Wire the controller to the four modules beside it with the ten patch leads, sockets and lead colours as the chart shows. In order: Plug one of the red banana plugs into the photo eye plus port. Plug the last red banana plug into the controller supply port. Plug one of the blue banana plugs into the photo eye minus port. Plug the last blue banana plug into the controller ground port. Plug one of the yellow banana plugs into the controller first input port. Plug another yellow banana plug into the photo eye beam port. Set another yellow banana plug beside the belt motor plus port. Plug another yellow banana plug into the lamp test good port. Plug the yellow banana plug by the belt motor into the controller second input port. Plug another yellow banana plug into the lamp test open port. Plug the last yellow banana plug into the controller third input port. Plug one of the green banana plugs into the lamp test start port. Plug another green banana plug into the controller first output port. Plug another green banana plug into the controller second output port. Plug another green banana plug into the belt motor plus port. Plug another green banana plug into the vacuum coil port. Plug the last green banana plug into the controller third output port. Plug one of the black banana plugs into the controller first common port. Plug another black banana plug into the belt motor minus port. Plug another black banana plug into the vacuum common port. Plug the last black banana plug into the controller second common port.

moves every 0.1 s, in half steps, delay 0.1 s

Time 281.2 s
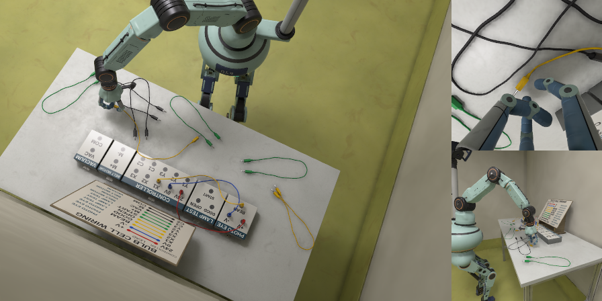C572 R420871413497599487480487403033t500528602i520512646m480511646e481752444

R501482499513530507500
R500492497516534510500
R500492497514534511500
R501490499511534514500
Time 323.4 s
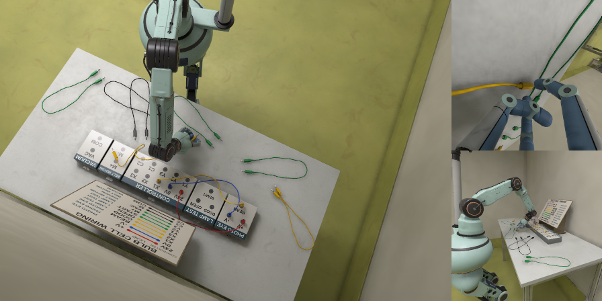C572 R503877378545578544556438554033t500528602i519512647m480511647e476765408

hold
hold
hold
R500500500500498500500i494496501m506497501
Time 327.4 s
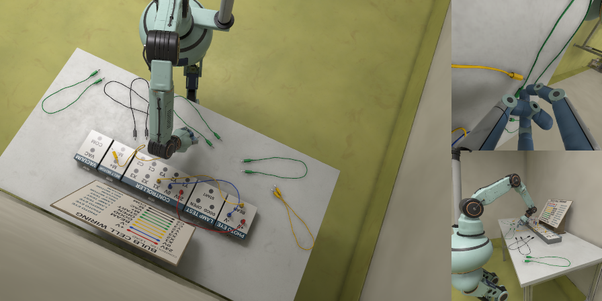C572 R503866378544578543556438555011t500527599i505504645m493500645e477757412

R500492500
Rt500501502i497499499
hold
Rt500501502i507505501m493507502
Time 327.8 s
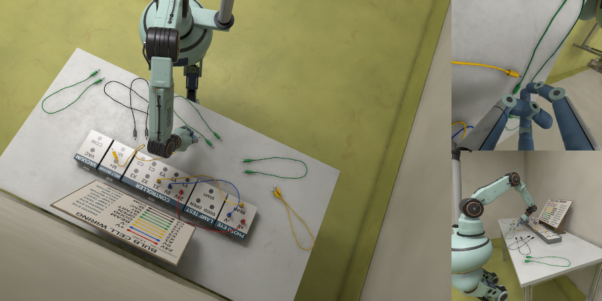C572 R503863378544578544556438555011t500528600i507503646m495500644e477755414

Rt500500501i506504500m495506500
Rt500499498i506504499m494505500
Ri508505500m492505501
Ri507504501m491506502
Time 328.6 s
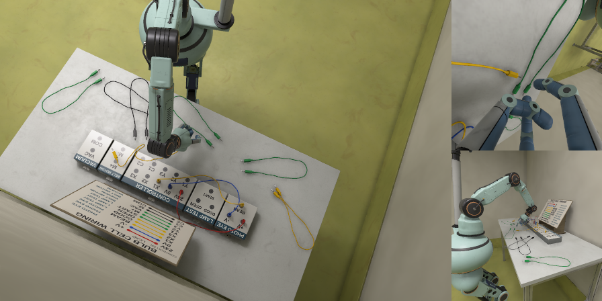C572 R503863378544578544556438555032t500527600i519511646m481511646e477755413

Rt500501502
Rt500501502
Rt500501502
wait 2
R500512500
R500526500
R500530500
R500526500
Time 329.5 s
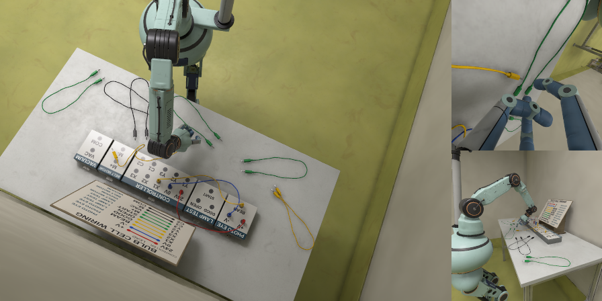C572 R503867378544578544556438555033t500529602i519511646m481511647e476758412

R500516500
hold
hold
hold
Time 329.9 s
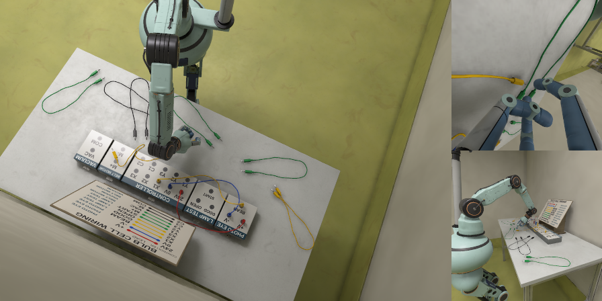C572 R503870378544578544556438555033t500529602i519511646m481511647e476759411

R501510493500512500500
R503522489500524500500
R501528493500524500500
R500530497500518500500
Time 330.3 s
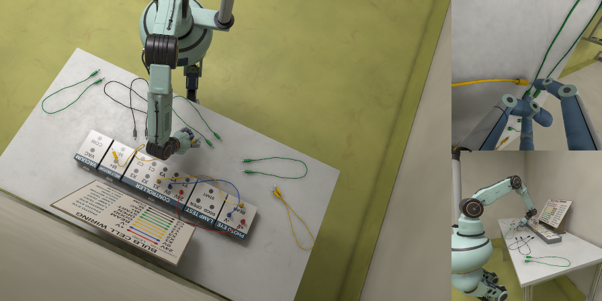C572 R503873376549578539561438549033t500529602i519511646m481511647e475760411

R500528500500510500500
R501524501
R500514500
hold
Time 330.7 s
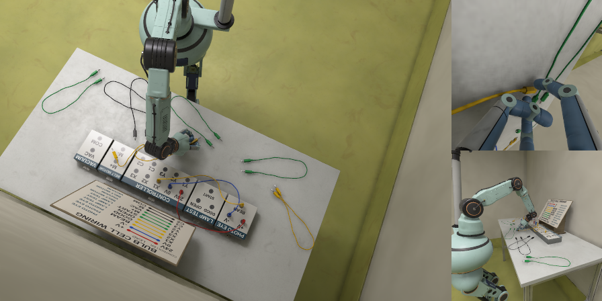C572 R503879376551578536564437544033t500529602i519511646m481511647e474763409

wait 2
Ri494496501m506496501
hold
Ri493496500m507496500
Ri491495498m509495498
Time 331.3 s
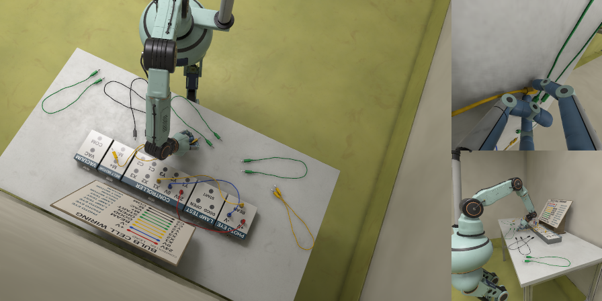C572 R503879376551578536564438545026t500529602i515508647m485509648e474764409

Ri490495497m509494497
Ri490494497m509493497
Ri490495496m509493496
hold
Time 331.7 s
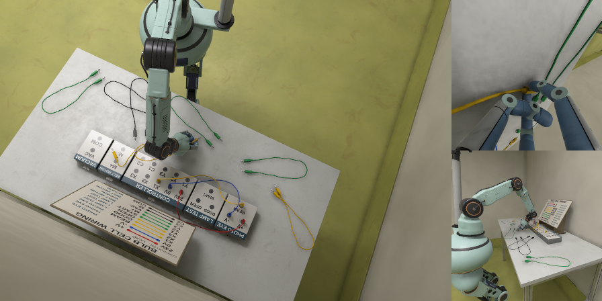C572 R503878376551578536564437545021t500529602i511506648m488507648e474763409

R500504500m509495496
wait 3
R500502500
R500500500
hold
hold
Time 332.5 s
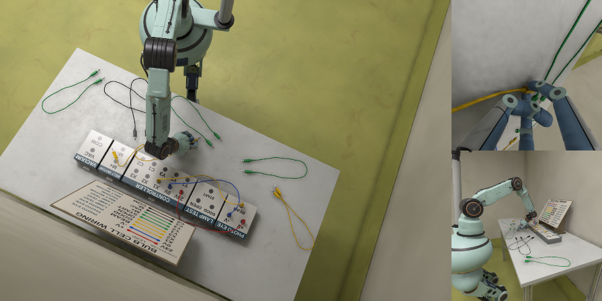C572 R503878376551578536564437545020t500529602i511505648m488505648e474763409

Ri492497496
Ri489496494m513495493
hold
Rt500499497i489497494
hold
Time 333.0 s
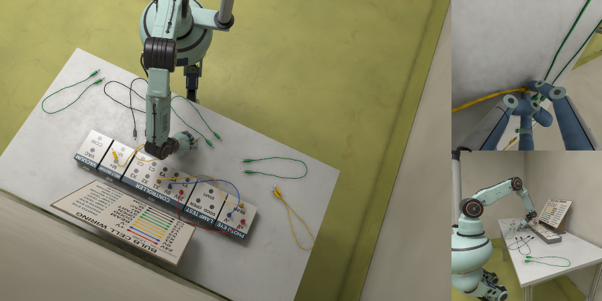C572 R503878376551578536564437545019t500528601i511504647m489505647e474763409

hold
Rm512496494
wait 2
R499486499
R499470499
R500458500t500501502
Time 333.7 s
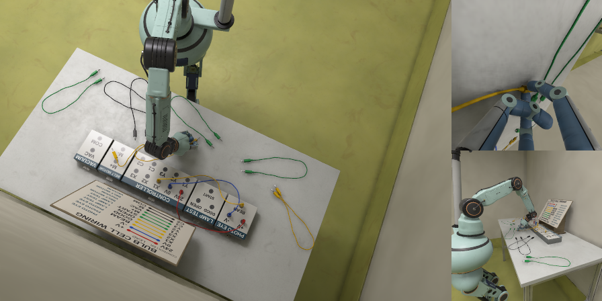C572 R503877376551578536564438545015t500528599i509503646m491503646e474762410

R500452500
R500450500t500500499
R500454500500500500500t500499498
R500472500
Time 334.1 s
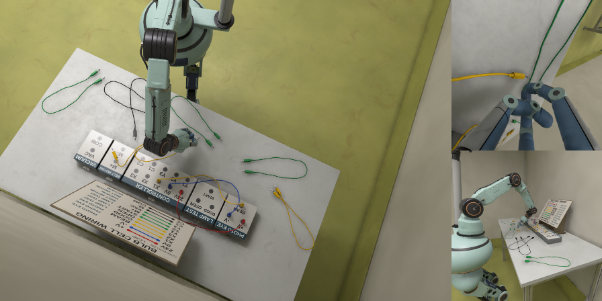C572 R503865376551578535564438545011t500528600i506502644m494502645e475754415

hold
hold
Rt500500501
Ri508506502m493506502
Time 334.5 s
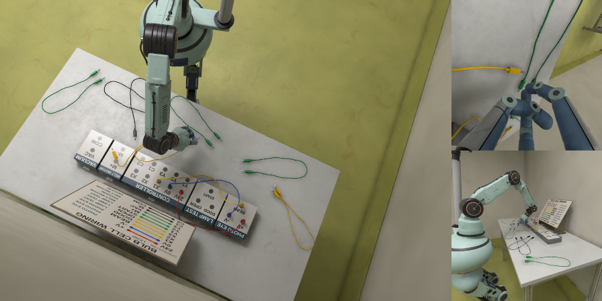C572 R503863376551578536564438545011t500527599i506502644m494502645e475753415

Rt500501502i506505500m494505500
Rt500501502i507505500m494505500
Ri508505501m492505501
Rt500499498i508505502m491505502
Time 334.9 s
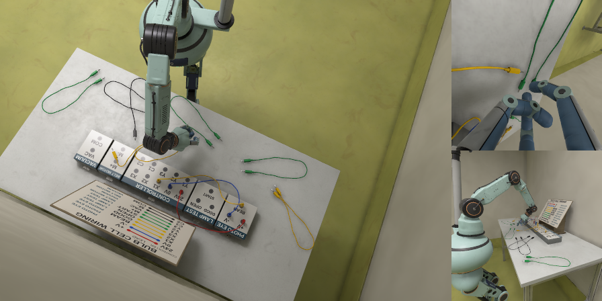C572 R503863376551578536564438545022t500528602i512507645m488507645e475753415

hold
hold
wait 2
Rt500500501
Rt500501501
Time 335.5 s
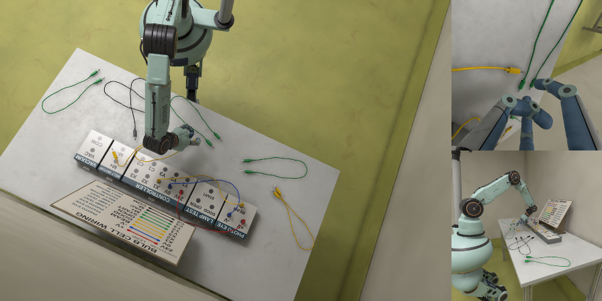C572 R503863376551578536564438545033t500528601i519511647m480511647e475753415

Rt500501502
Rt500501502
R500502500
R500514500t500500501
R500528500
R500532500
R500526500
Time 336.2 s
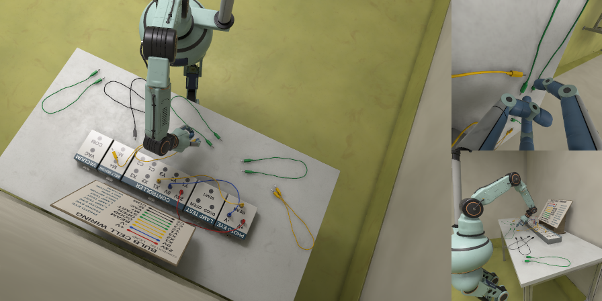C572 R503867376551578536564438545033t500528602i519511647m480511647e475755414

R500516500
hold
hold
hold
R499522499494498506500
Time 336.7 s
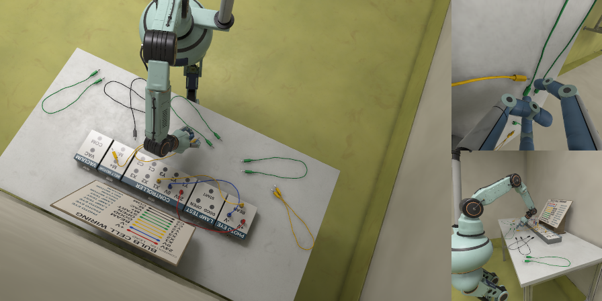C572 R503870376551578536564438545033t500528602i519511647m480511647e474758412

R497542497492494511500
R500544497494496509500
R500534497
R499518499499500501500
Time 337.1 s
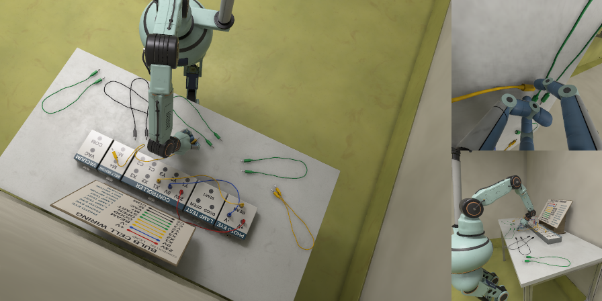C572 R503878375546582534566443548033t500528603i519511647m480511647e476760411

hold
Rm500499500
Rm500498500
Ri494496501m499499500
Ri492495499m507495500
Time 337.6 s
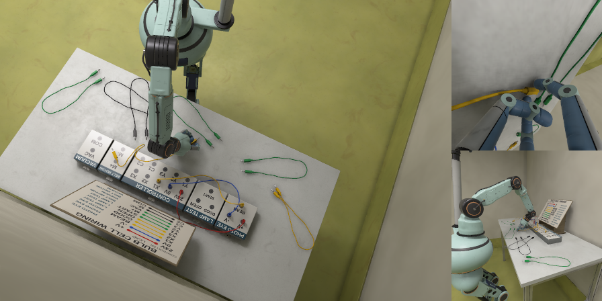C572 R503879375546582533566443549034t500528602i519512647m480512647e476761410

Ri491494498m508495499
Ri490492496
Ri495495498m503496499
Ri499496500m499497500
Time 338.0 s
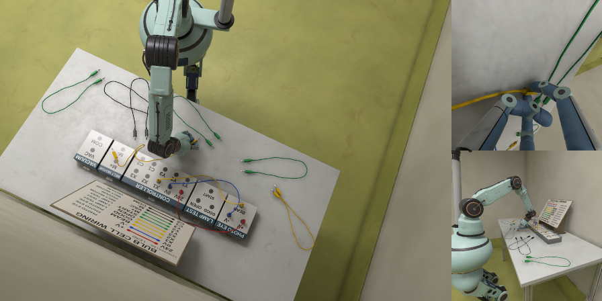C572 R503879375546582533566443549024t500528602i511508646m485510647e476761410

Ri502497501m498497501
Ri504498502m496497501
Ri506498502m495497501
Ri507499502m494497501
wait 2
R500504500
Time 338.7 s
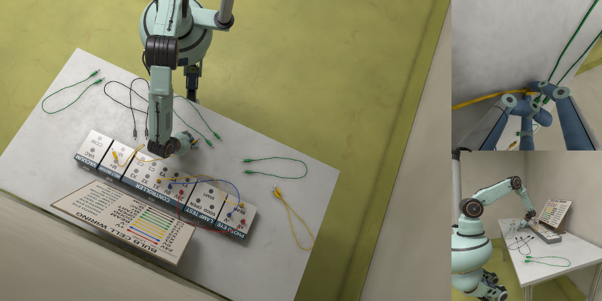C572 R503879375546582533566443549026t500528602i513508647m483509648e476761410

R500502500
hold
Ri500497500
Ri496496498m498498500
Ri494495498
Ri491495498m508497499
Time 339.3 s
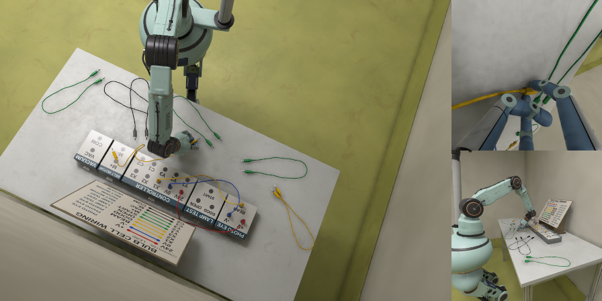C572 R502878375546582534566443549027t500528603i514508648m482509648e476761410

Ri487493493m512495496
Ri487492492
Ri490493494m507496497
Ri493496496
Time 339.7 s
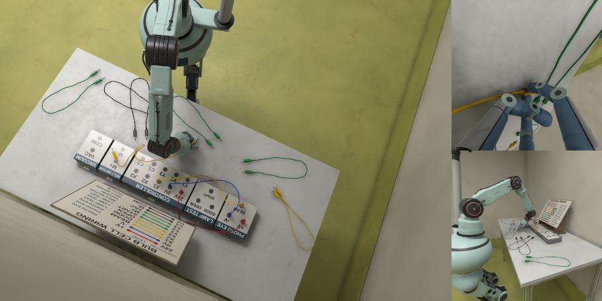C572 R503878375546582533566443549020t500528602i508504645m485508647e476761410

Ri493497497m506496497
Rt500500498i494497497
hold
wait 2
R500488500
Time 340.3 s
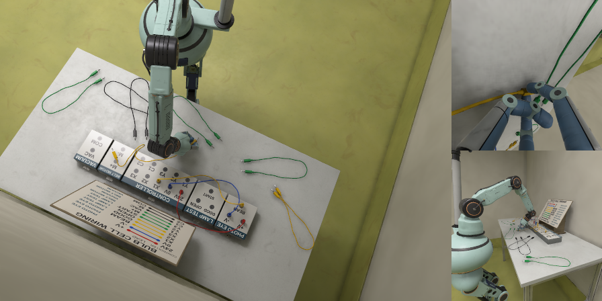C572 R503878375546582533566443549020t500528601i508504645m485508647e476761410

R500472500
R500458500t500500502i493498497
R500450500t500500501i492497495m505500498
R500448497t500499498i491496494
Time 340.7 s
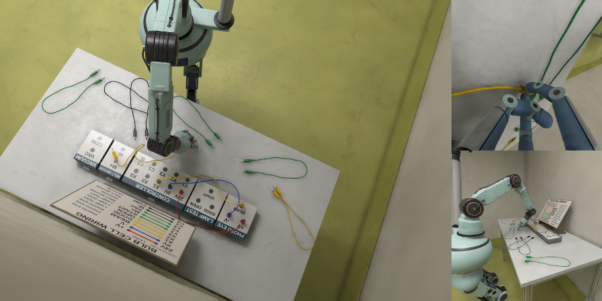C572 R502873375546583533567444549018t500528601i507502645m486505647e476757412

R499454499
R500474500i491498495
Ri492499496
hold
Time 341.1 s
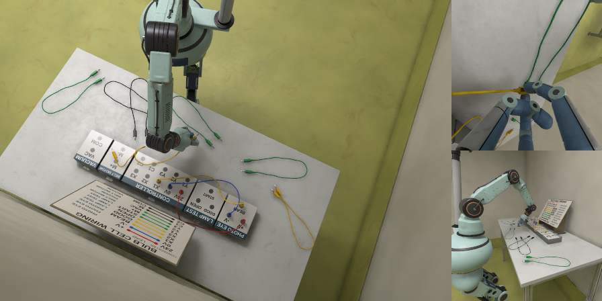C572 R502864375546583533567444549017t500527599i507500644m485505646e476751416

hold
hold
R511474489489498509500
R520448477478498520500
R525440474472498523500
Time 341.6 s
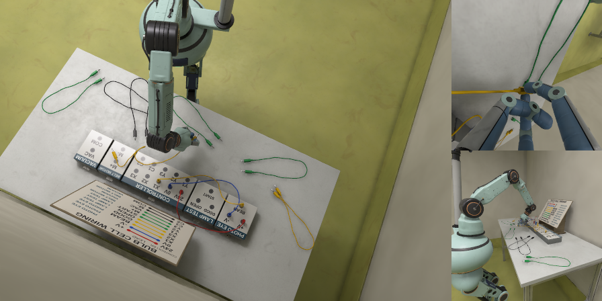C572 R503862374543585531568447551017t500527599i507500644m485505646e477749418

R525444471471498524500
R525446469471498524500
R525450469471498524500
R526456467472498526500
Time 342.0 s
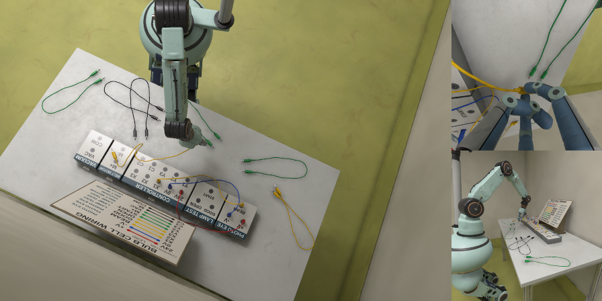C572 R508849367527596512574472561017t500527599i507500644m485505646e484737428

R525460466473498524500
R525464463472496523500
R525470460471496524500
R526476456471498524500
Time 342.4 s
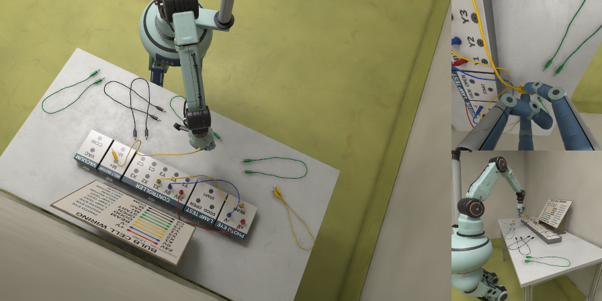C572 R513840359508599491576499565017t500527599i506500644m485505646e490731435

R526482453471498524500
R525490452471498524500
R525494452469498526500
R526500453471498524500
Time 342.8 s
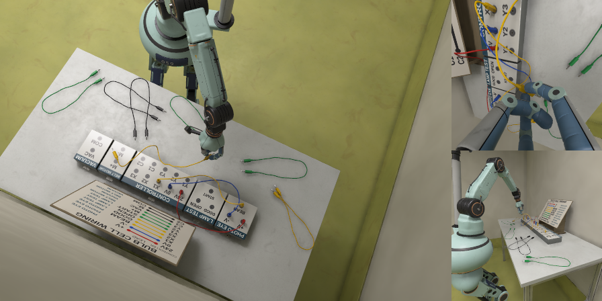C572 R518836348491595470573527563017t500527599i507500644m486505646e496732436

R529506453471498524500
R531512452469498526500
R529518453469496526500
R531526454469496526500
